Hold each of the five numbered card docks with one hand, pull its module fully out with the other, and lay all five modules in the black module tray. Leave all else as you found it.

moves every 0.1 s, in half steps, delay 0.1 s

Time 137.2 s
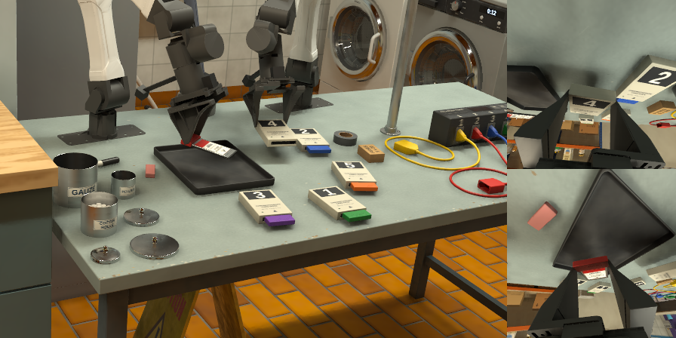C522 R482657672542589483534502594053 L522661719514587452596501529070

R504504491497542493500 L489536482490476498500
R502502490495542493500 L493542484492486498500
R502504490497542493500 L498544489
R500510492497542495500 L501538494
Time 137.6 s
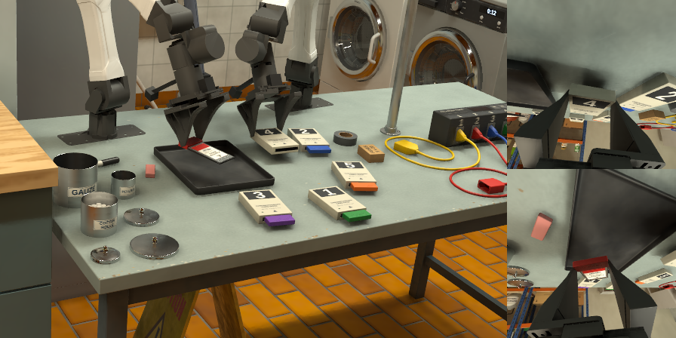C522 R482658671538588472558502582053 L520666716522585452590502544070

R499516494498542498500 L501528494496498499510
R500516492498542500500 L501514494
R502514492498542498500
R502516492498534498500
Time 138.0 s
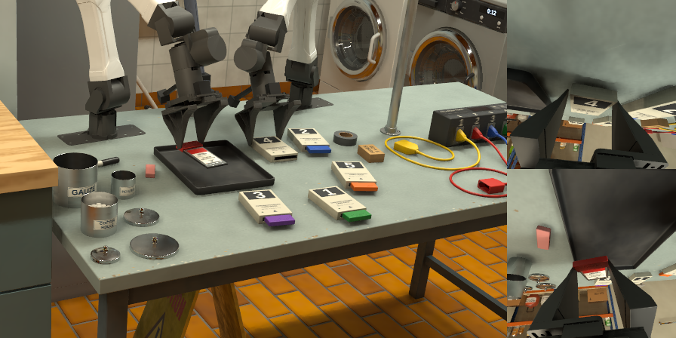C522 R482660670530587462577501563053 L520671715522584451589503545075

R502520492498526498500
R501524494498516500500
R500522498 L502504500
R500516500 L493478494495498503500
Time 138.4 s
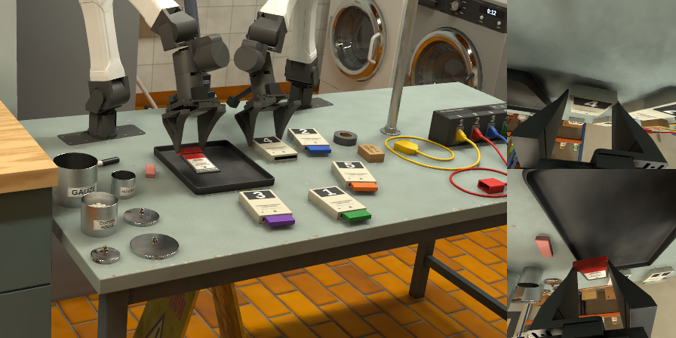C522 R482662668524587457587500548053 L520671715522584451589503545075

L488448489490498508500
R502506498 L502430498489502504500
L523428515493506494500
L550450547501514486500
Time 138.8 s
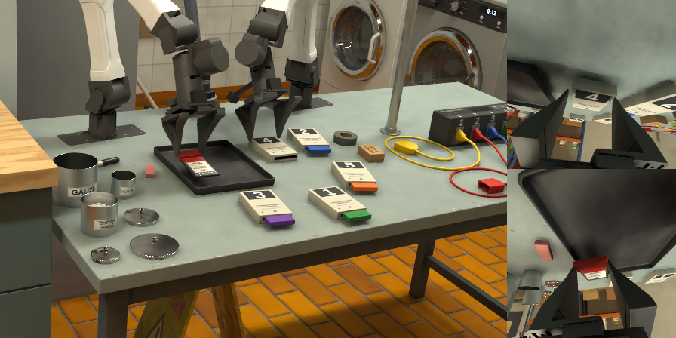C522 R482664668523587456588500548053 L520666716521584449589505545075

L570478576508518479500
L585496595511522474500
L582502598511524474500
L565506572508520481500
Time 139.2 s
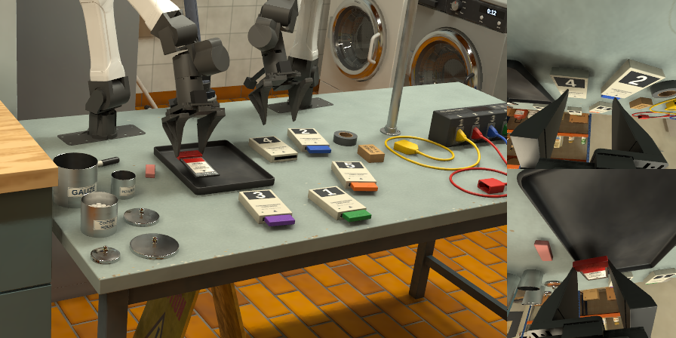C522 R482664668523587456588501548053 L530660726524582449593495535075

L548512547504514489500
L529518526
L519518516502504498500
hold
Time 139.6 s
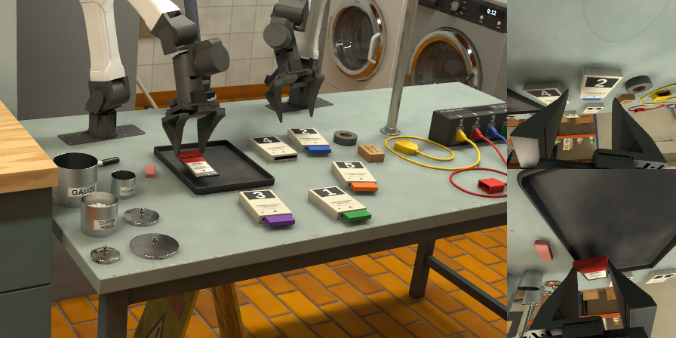C522 R482664668523587456588501548053 L539661736526582449596485526075

hold
hold
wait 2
R503508496500500498500 L504510503502502498500
R504514493 L507520504504502499500
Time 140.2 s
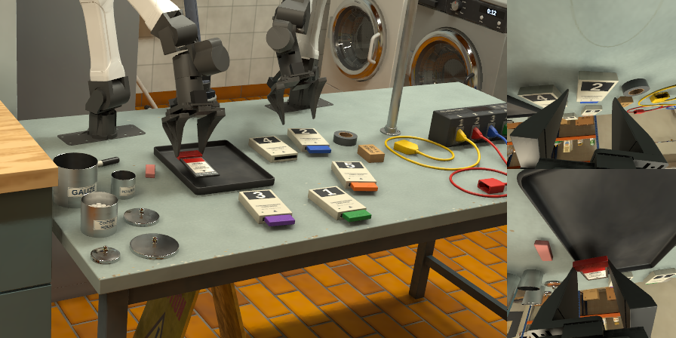C522 R481664668523587456588500548053 L541663737527582450596485525075

R508520489501498496500 L512528502507502497500
R509524484 L516532503
R510524482 L515532505
R509524484498500498500 L517530506
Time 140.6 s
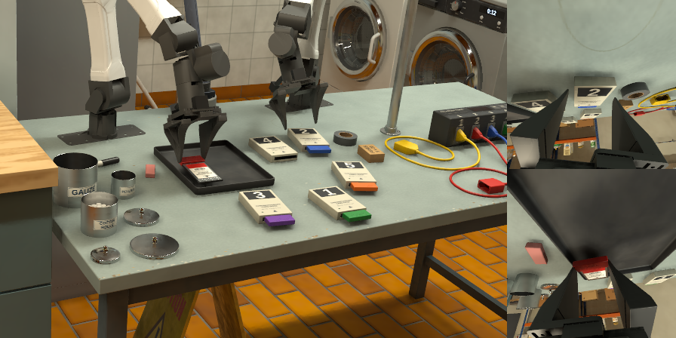C522 R483667666525587457587499548053 L543666737527583451595483524075

R509516486493498494500 L514522503497502504500
R506510491487498491500 L512514500494502507500
R505508495486500491500 L508510500491502514500
R503504495487502491510 L506508499489502522500
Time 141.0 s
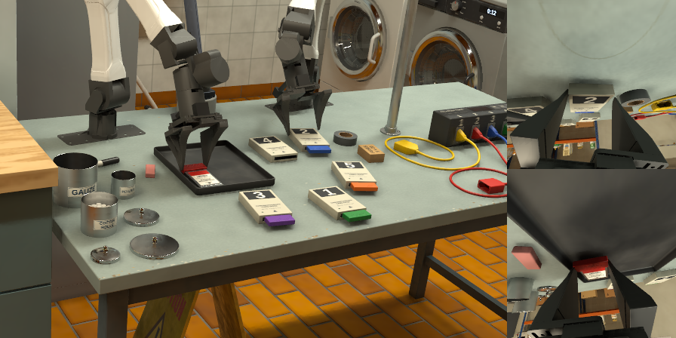C522 R484670665528584454587498549053 L545669737525583449596486524075

R505498495491502492506 L504508501491502525500
R505496497 L502506500494502521500
L500504500496502511500
hold
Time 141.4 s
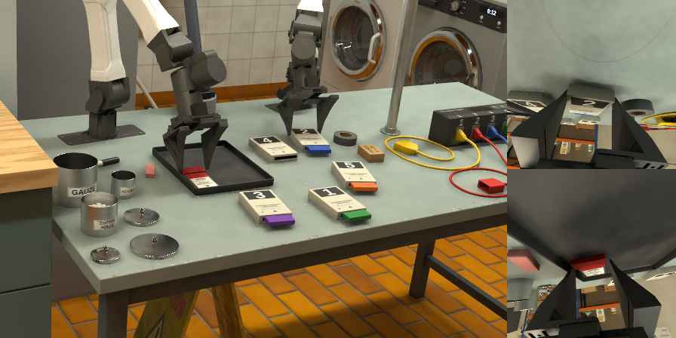C522 R485670664530581450587497548059 L545671737512583445597501524075

hold
L502500500498500502480
hold
hold
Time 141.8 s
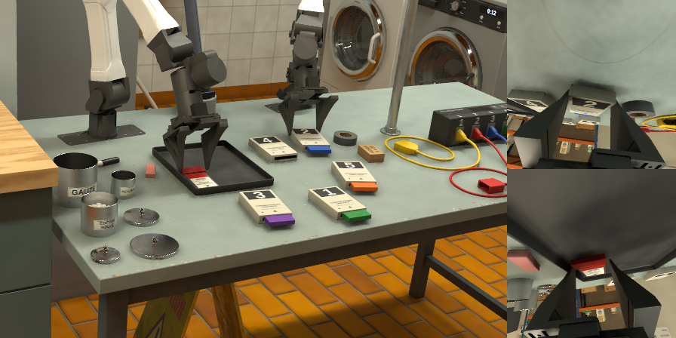C522 R485670664530581450587497548059 L545671737512583445597502524070

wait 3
R500496500
R500478498
R502456498498500500500 L502496500
R507440504498492500500 L504476493496500499500
R513436509496482497500 L503452486495500497500
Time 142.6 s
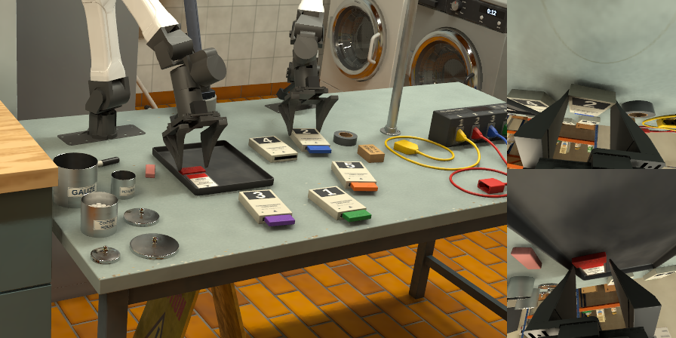C522 R484668664530582451587498548059 L545671737512583445597502524070

R513450517496470497500 L488430479492506498500
R514464523498460500513 L471418474487514502500
R515474528498456502500 L447430471489524502500
R517476528498454502500 L428450471494534501500
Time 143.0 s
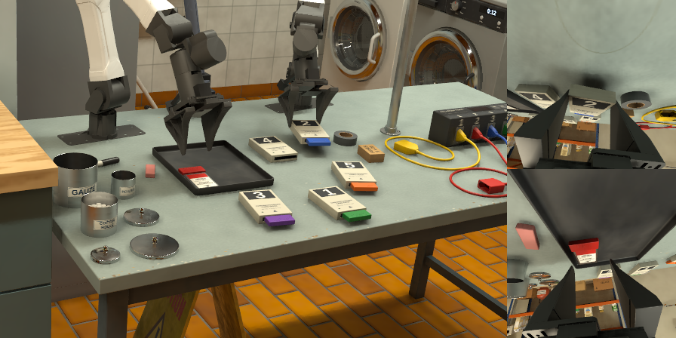C522 R486660667537581455579498562071 L543664737510584446598502521070

R519476528496454499500 L416458471494540499500
R519476528498454500500 L414458470494542501500
R518474530498454500500 L412454470492544500500
R517474528498454500500 L410454469491544502500
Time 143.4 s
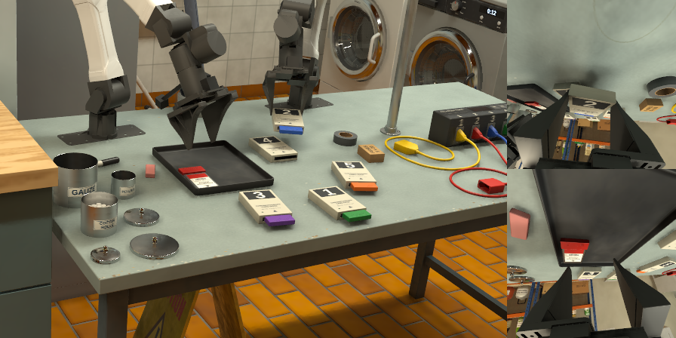C522 R488658672547582467558500581072 L530658735498584445600502499070

R517474528496454497500 L410456469491544502500
R517474528498454498500 L412458470493542503500
R516480530500454500500 L424460472493536503500
R516484530502454502500 L437466477493528503500
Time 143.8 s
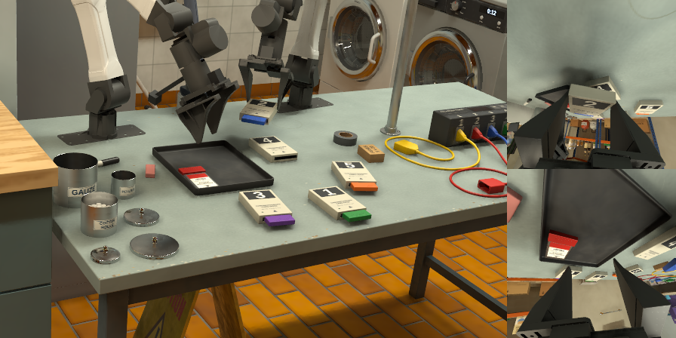C522 R491655677554582481533501594072 L515653732483583447596502472070

R516486530502454502500 L461474482493518503500
R516486530502454502500 L477480485
R514482529500454502500
R514482531500454500500 L488482487493502503500
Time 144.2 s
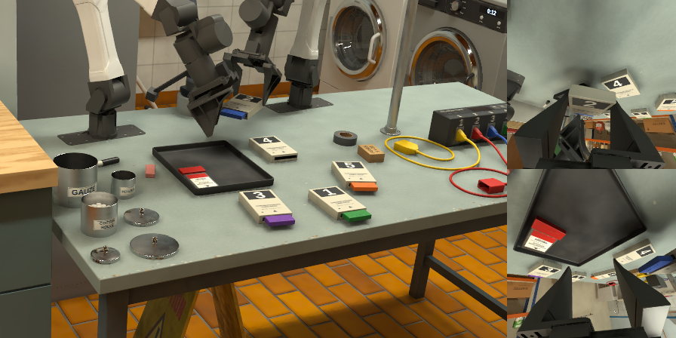C522 R493653682556583497505501600072 L508650731477583450592502461070

R514480531500452500500
R514480531500452500500
R514480529500454500500
R514480531500454498500
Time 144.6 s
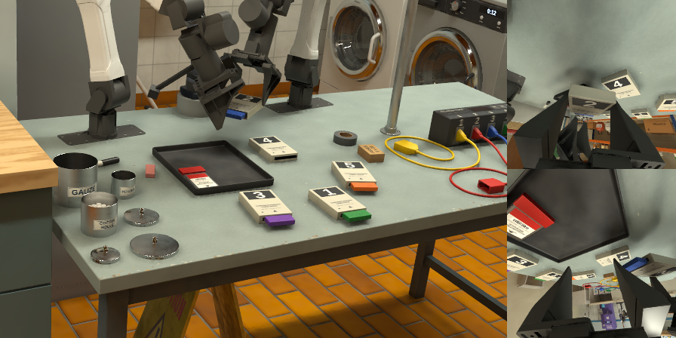C522 R495650687554583512476501597072 L508650731477583450592502461070

R514480531502454498500
R514480531502454500500
R514480529500454500500
R514480531500454500500
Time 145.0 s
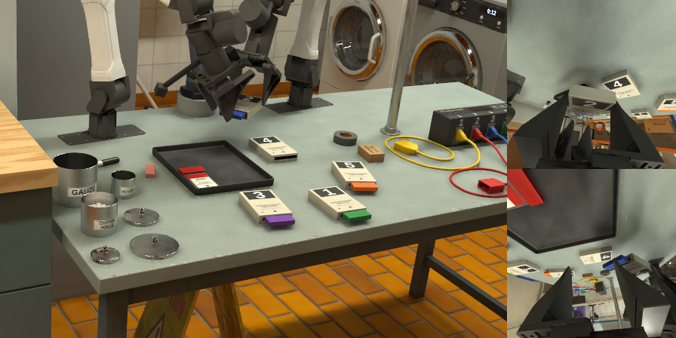C522 R497646693548583529447501585072 L508650731477583450592502461070

R514480531500454500500
R516482532502454500500
R514482531502454498500
R512480531502456498500
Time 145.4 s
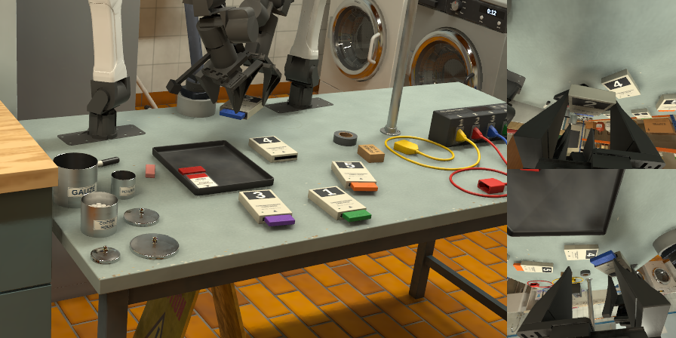C522 R499643697539583539428501569072 L508650731477583450592502461070

R510480529502454500500
R512482529500456500500
R511492527500464500500
R509502524502472498500
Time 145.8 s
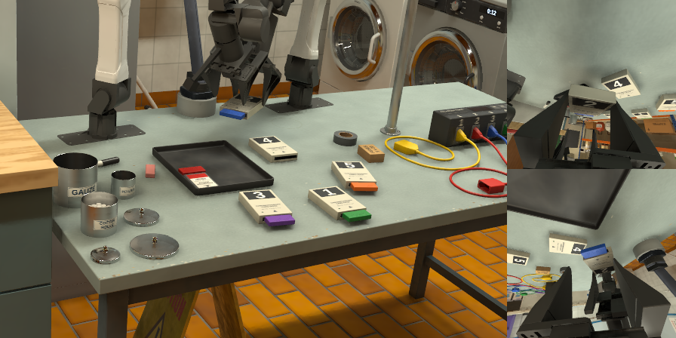C522 R501640702526583549411501546072 L508650731477583450592502460070

R509516518504484501500
R507524516
R504522511502498502500
hold
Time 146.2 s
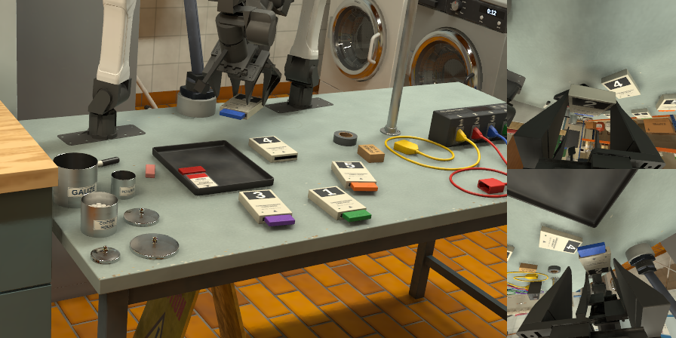C522 R502642705521583552407501536072 L508650731477583450592502460070

hold
hold
hold
R498506510502500498500
R497508514503502495500
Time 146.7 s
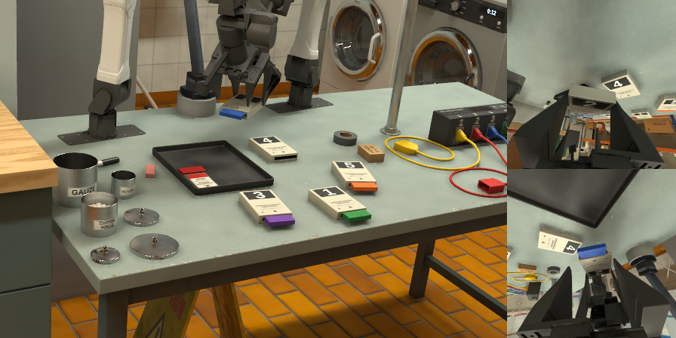C522 R503643705521583552407501536072 L508650731477583450592502460070

R498514518506502493500
R500518520506502493500
R500522520505502495500
R500522518
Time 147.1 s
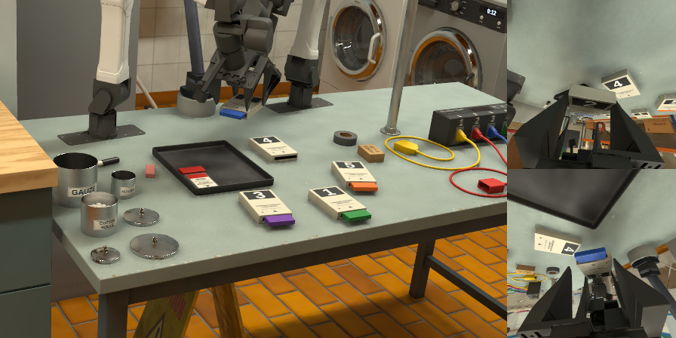C522 R502647708523581553407503537072 L508650731477583450592502460070

R501520515
R500514510503500496500
hold
R498502508
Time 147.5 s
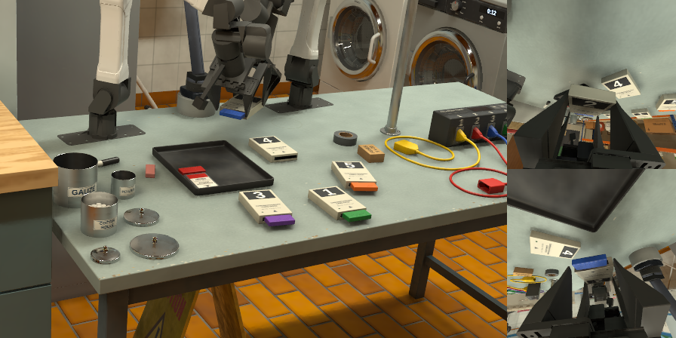C522 R503651709524581554407503537072 L508650731477583450592502460070

hold
R499498506500500498468
hold
hold
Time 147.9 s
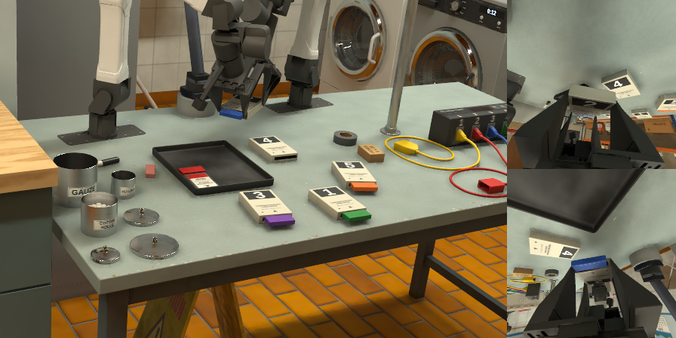C522 R503651709525581554407504538053 L508650731477583450592502460070

hold
R494500491497502504500 L501490504500500500500
R487508463488504508500 L519506539511500496500
R480512439479506514500 L536518575523500488500
R473512415472508517500 L551528610536502483500
R460516388463512519500 L569538643548502475500
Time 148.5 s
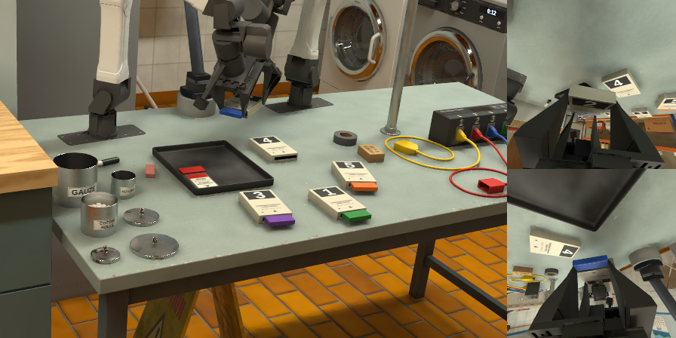C522 R503650708524581553407503537053 L508649732476583450592502460070

R447522361455514521500 L586550679564502468500
R441526341446516524500 L599558704573502464500
R437526328442516525500 L609564714578500459500
R438528326 L613570717
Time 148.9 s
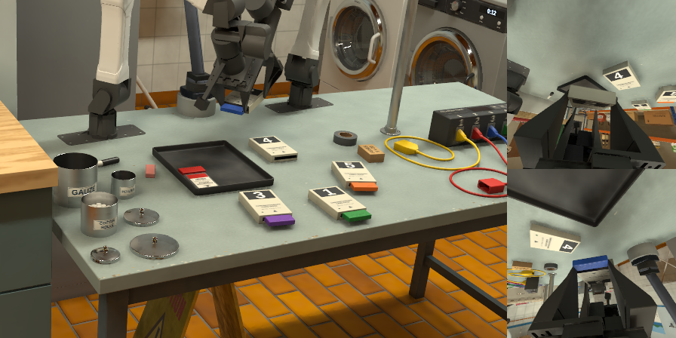C522 R501649703525581553407504537053 L510647736475582448591502459069

R456514387 L583554662562500466500
R481502453
hold
L503492513
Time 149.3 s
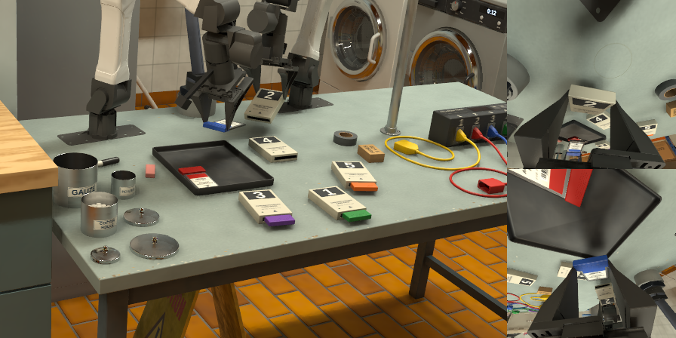C522 R495652686519592535410503543053 L522656759491596475591498459070

hold
L497492504500498502500
hold
hold
